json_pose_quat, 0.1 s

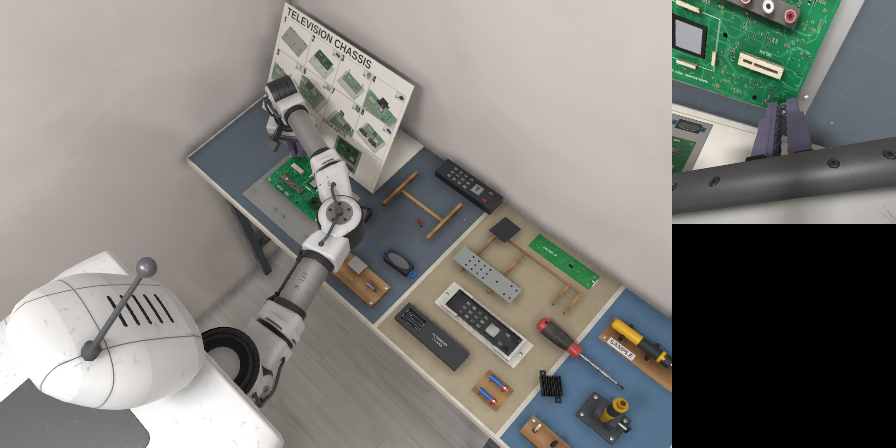R 740 413 30, 0 0 -100, -54 84 0, 8. Base. Camera 245 -395 1282, 28 41 -87, 70 -71 -10
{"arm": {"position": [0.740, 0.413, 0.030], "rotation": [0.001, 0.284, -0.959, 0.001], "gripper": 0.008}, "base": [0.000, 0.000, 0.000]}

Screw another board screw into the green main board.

{"arm": {"rotation": [0.001, 0.004, -1.000, 0.001], "gripper": 0.000}}
